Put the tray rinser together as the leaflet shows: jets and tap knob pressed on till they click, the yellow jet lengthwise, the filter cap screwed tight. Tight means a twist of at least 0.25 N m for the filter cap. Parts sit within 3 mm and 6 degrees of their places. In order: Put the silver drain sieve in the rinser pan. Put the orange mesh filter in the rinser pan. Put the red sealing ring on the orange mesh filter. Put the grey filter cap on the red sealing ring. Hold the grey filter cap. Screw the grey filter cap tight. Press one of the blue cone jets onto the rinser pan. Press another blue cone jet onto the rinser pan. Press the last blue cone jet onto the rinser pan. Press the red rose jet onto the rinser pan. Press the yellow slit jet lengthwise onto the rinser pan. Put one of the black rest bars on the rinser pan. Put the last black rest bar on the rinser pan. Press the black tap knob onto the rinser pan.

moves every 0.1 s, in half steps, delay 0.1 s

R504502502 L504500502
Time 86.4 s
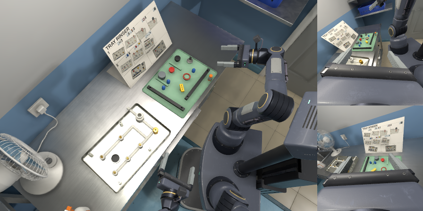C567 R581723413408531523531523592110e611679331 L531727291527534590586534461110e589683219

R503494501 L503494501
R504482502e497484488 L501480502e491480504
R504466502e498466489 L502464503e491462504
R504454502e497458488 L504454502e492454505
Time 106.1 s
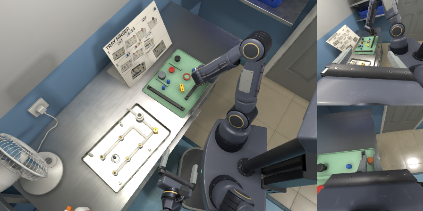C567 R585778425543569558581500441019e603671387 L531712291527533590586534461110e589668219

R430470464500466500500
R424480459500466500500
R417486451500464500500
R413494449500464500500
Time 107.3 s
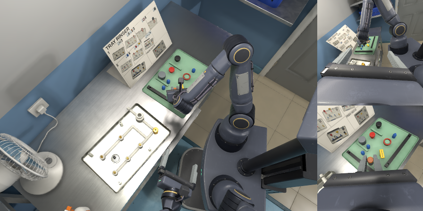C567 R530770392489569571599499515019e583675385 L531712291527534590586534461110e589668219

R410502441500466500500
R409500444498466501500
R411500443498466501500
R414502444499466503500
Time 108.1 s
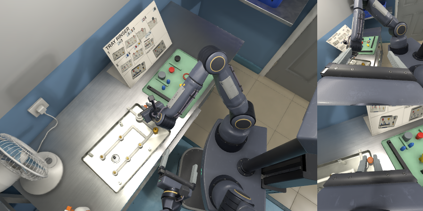C567 R491771367458570558580499560019e561684380 L531711291527534590586534461110e589668219

R479512485499490503500
hold
hold
hold
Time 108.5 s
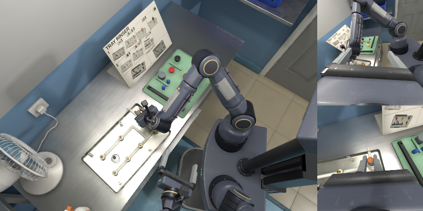C567 R484773362452569554575500567019e557687379 L531711291527534590586534461110e589668219

hold
hold
R502500503
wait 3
R504502502
R505506504
R505510504
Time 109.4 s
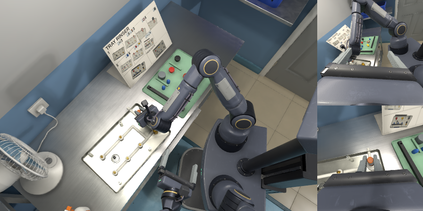C567 R485774363452569554575500566019e557687379 L531711291527534590586534461110e589668219

R504510502
R502510503
R502510503
R504510502
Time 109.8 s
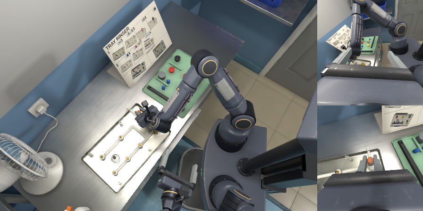C567 R485776363452569554575500566019e556688379 L531711291527534590586534461110e589668219

R503510501
R503510501
R503512501
R503512501
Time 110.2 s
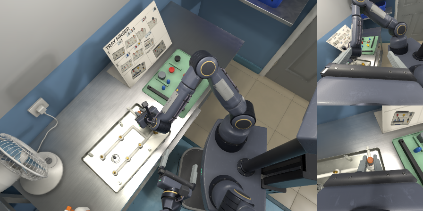C567 R485778363452569554575500566019e555689379 L531711291527534590586534461110e589668219

R504510502
R504510502
R502510503
R501512502
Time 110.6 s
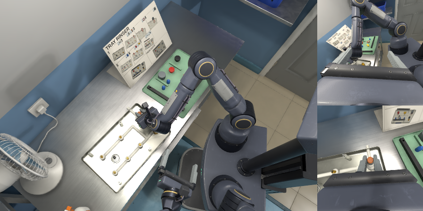C567 R485781363452569554575500566019e554690378 L531711291527534590586534461110e589668219

R503510501
R504510502
R504510502
R504512502
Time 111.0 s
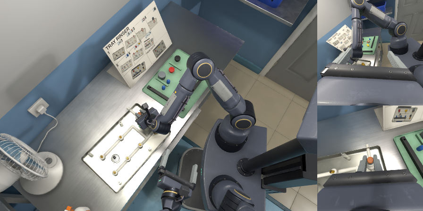C567 R485783363452569554575500566019e552691378 L531711291527534590586534461110e589668219

R503512501
R503508501
hold
hold
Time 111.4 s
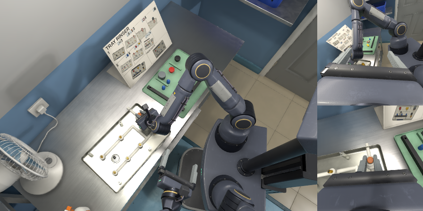C567 R485785363452569554575500566019e551692378 L531711291527534590586534461110e589668219

R502502503500500500513
hold
hold
hold
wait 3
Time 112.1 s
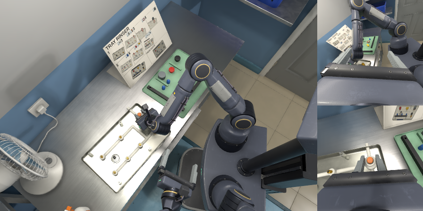C567 R485785363452569554575500566032e551692378 L531711291527534590586534461110e589668219

hold
R510476508500504500500e504498502
R521454518500512500530
R545454540500522500500
R567468559500528500500
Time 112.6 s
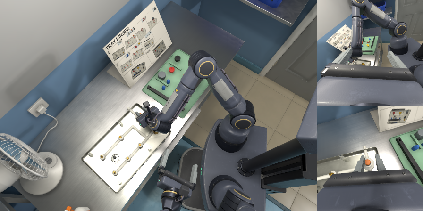C567 R488779366456569557579500562032e554690379 L531711291527533590586534461110e589668219

R578480574500532500500
R583488578500530500500
R583494578500530500500
R581498574500528500500e536488522
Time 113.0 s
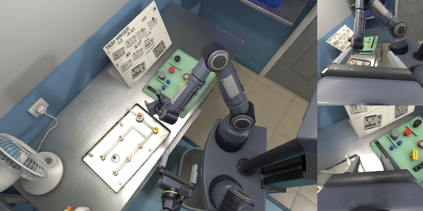C567 R504775381469569566590500543062e565683383 L531711291527533590586534461110e589668219

R581500574500528500500
R582500576500528500500
R581500574500528500500
R584500575500528500500
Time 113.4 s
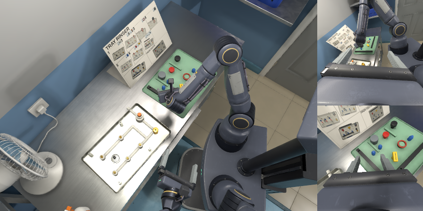C567 R521775397483569570597500523062e576679388 L531711291527533590586534461110e589668219

R582502573500526500500
R582504573500526500500
R578508569500526500500
R573516565500524500500
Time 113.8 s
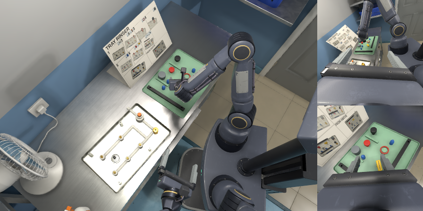C567 R539775413498569572600500503062e588675389 L531711291527533590586534461110e589668219

R567530559499522498500
R558540550499520498500
R538546533502512499500
R521546518501506502500
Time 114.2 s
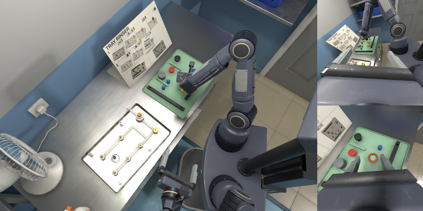C567 R552782425510569571599500487062e591676392 L531711291527534590586534461110e589668219

R510530508
hold
R503502501
hold
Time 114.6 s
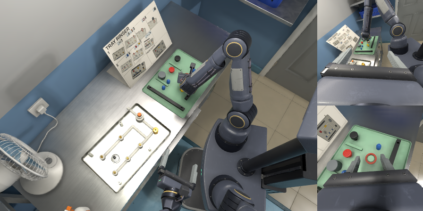C567 R553787426510569571599500485062e587679395 L531711291527534590586534461110e589668219

R502504503
R504514514e488516515
R508526523
R509534525499500498500
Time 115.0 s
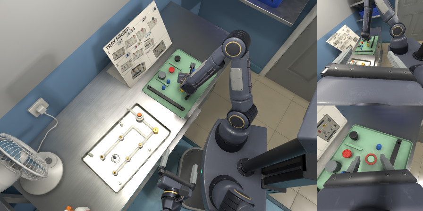C567 R553789428510569571599500485062e586680396 L531711291527533590586534461110e589668219

R505538518
R505538511
R503532505501500502460
R502518503501500502460
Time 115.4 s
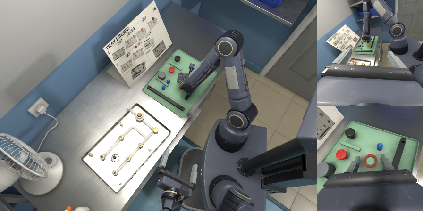C567 R554797431511569571599499485062e582685400 L531711291527534590586534461110e589668219

R504508502500500500460
R503502501500500500460
R503502501500500500460
R501502502500500500490
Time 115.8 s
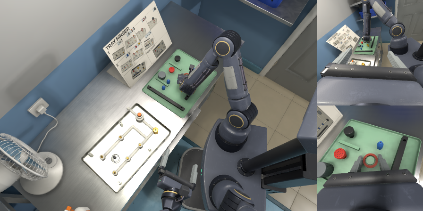C567 R554798431511569572599500485046e580687402 L531711291527534590586534461110e589668219

R502502503500500500490
R502502503500500500490
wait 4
R501478502500494500500
R497454499500486500500
R490444492498476501500
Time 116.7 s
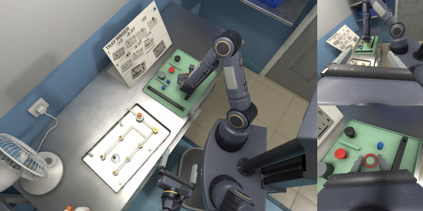C567 R554797431510569572599499487046e581686401 L531712291527534590586534461110e589668219

R480446484500468500500
R472454478500464500500
R466462472500462500500
R460470467500462500500
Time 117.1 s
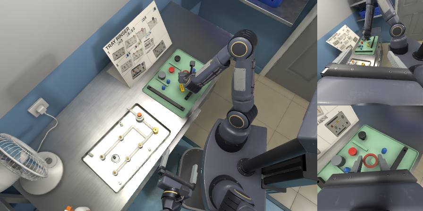C567 R549785427494569572600499509046e592677393 L531711291527533590586534461110e589668219

R455476460500462500500
R450482456498462501500
R448486452498462501500
R445490447498462501500
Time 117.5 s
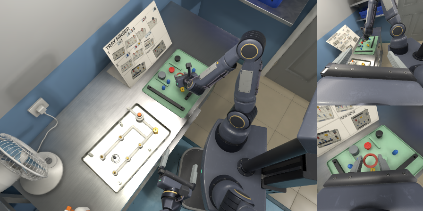C567 R539779418474569567593499537046e597673389 L531711291527534590586534461110e589668219

R443494444500462500500
R443498444500462500500
R440498443499462503500
R438500440499462503500
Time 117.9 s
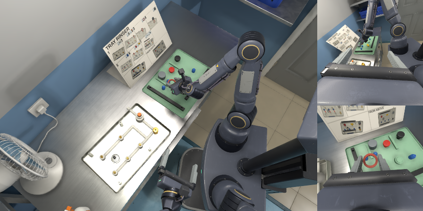C567 R526777406456569557579499562046e596673388 L531711291527534590586534461110e589668219

R440502439500464500500
R442502440500464500500
R441500438498462501500e467516512
R441500438498462501500
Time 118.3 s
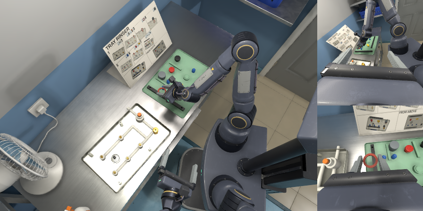C567 R512778392442569543558499581046e590675389 L531711291527534590586534461110e589668219

R441500438498462501500
R440502436500462500500
R444502439500462500500
R443504437498462501500
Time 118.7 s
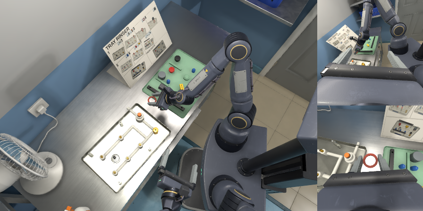C567 R499778378432569525533499594046e584677390 L531711291527534590586534461110e589668219

R447508439498464501500
R451514446500468500500
R464518459500474500500
R482512479499486503500
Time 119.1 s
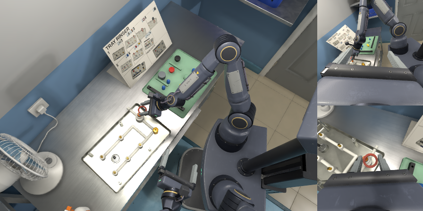C567 R487779364428570506507499600046e576682391 L531711291527534590586534461110e589668219

hold
R504500502
R504500502500500500500
hold
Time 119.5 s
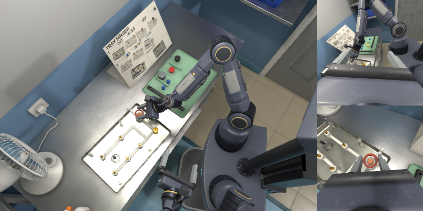C567 R484781361427569501501499600046e573684392 L531711291527534590586534461110e589668219

hold
R504502502
R504504502
R503508501
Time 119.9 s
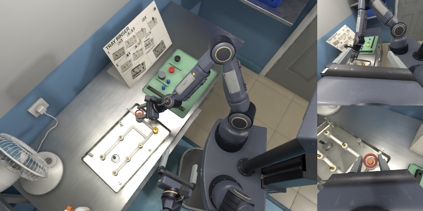C567 R484781361428569501501499600046e573684392 L531711291527534590586534461110e589668219

R501512502
R502512503
R504512502
R504512502
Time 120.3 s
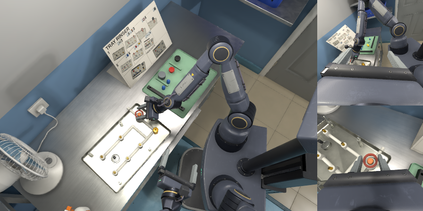C567 R484783361428569501501499600046e571685393 L531711291527534590586534461110e589668219

R504512502
R503510501
R503510501
R504512502
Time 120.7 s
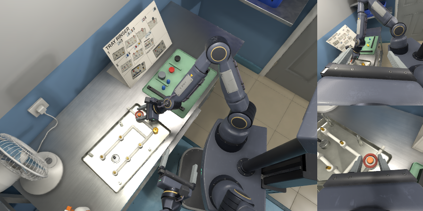C567 R484786361428569501501499600046e570687395 L531711291527534590586534461110e589668219

R504512502
R504512502
R504510502
R501510502
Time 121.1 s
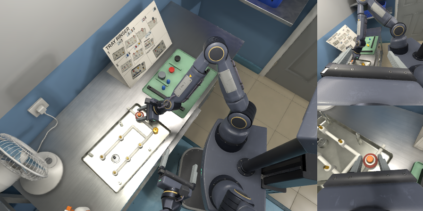C567 R484788361428569501501499600046e568689396 L531711291527534590586534461110e589668219

R501512502
R504510502
R504506502
hold
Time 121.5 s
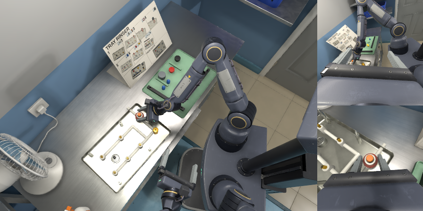C567 R484790361428569501501499600046e567691397 L531711291527534590586534461110e589668219

hold
R504504502500500500512
hold
hold
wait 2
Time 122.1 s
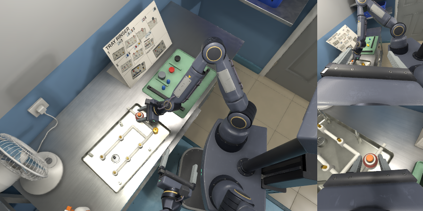C567 R484790361427569501501500600056e567692397 L531711291527534590586534461110e589668219

hold
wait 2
R503478505501504497500
R506456510499512491500
R514452522499520487500
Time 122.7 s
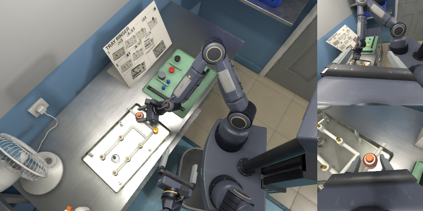C567 R484789362428570502502499600058e568690396 L531711291527534590586534461110e589668219

R519458538497528481500e524452444
R524468549496530479500
R528478555496530479500
R532486560493532478500
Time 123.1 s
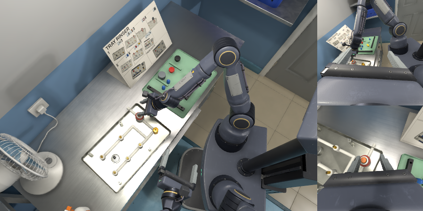C567 R487779369439578513520500598058e575678385 L531711291527533590586534461110e589668219

R535492566490532478500
R537496569491532479500
R535496570490530480500
R535498570488530481500
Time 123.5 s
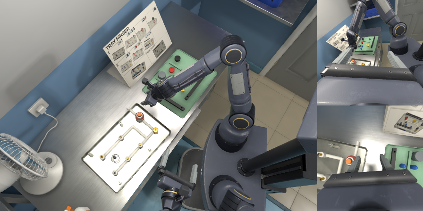C567 R494777383456587521543500590058e581677387 L531711291527534590586534461110e589668219

R538500573488530481500
R538502573488530481500
R539502575486532483500
R539504575485532484500
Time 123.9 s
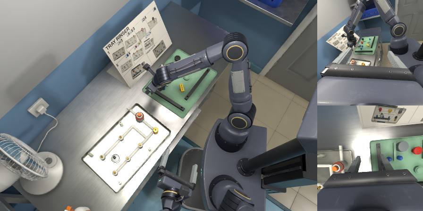C567 R501776398474594521562500578058e583678391 L531711291527533590586534461110e589668219

R536504572483530485500
R537508576483530485500
R536512574482530487500
R538520573482532487500
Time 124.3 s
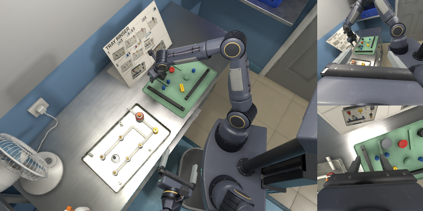C567 R508777414490599513579500562058e584682396 L531711291527533590586534461110e589668219

R534530568484530489500
R526542552486522493500
R516546532491514497500
R510530515
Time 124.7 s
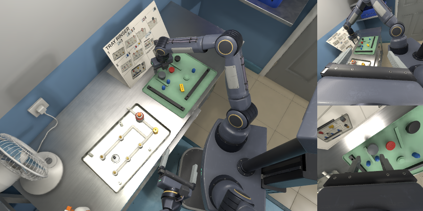C567 R515784428499600501590500544058e582688403 L531711291527534590586534461110e589668219

hold
R504500502
hold
R502506503
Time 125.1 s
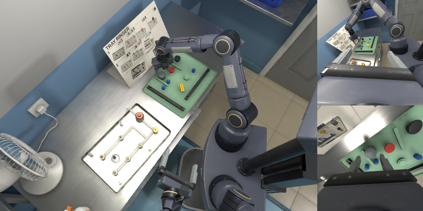C567 R516787430500600500591500541058e581690405 L531711291527533590586534461110e589668219

R504524502
R506544501
R506552501
R504546502500500500460
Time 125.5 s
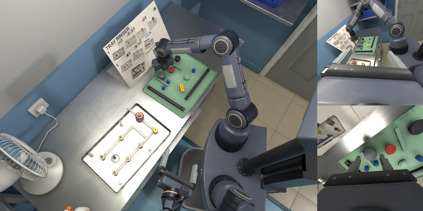C567 R516792430500600500591500541058e580692406 L531711291527534590586534461110e589668219

R502526503500500500460
R503510501500500500460
R503502501500500500460
R503500501500500500490
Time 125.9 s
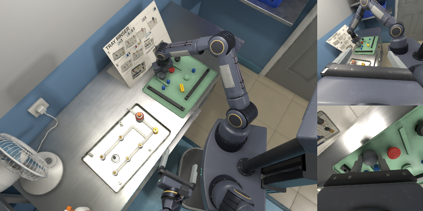C567 R516799430500600500591500541044e578695408 L531711291527534590586534461110e589668219

R501500502500500500490
R501500502500500500490
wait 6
R503502501
hold
hold
R502474499500496500500
R501446494500490500500
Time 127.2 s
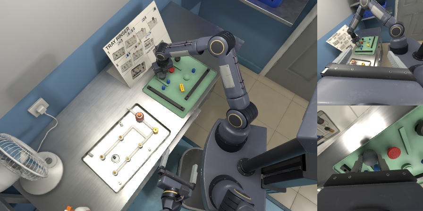C567 R516798430501600500591499542044e577695408 L531711291527534590586534461110e589668219

R493424478498480501500
R485420462498472501500
R475430442500466500500
R468446428500466500500
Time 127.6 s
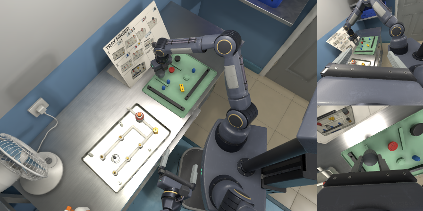C567 R513782423500600500583500556044e581689404 L531711291527533590586534461110e589668219

R463466417500468500500
R462478411500470500500
R461488409500472500500
R461494409498474501500
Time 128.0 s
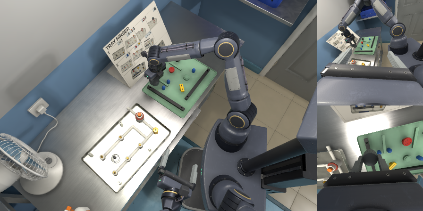C567 R505775405500600501567499574044e579685398 L531711291527534590586534461110e589668219

R461500409498474501500
R462502411500474500500
R462502411500476500500
R463502412498476501500
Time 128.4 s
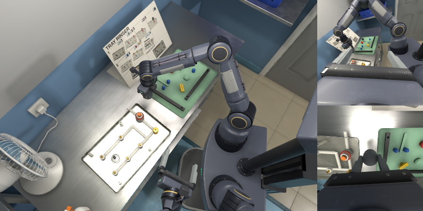C567 R496775384500600501551499586044e571686394 L531711291527534590586534461110e589668219

R465504416498476501500
R466508422500478500500
R472514435500482500500
R481518453498488501500
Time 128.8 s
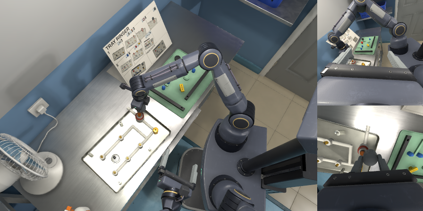C567 R488776366500600500535500594044e561690389 L531711291527534590586534461110e589668219

R492512477498494501500
R498504494
R503500501
hold
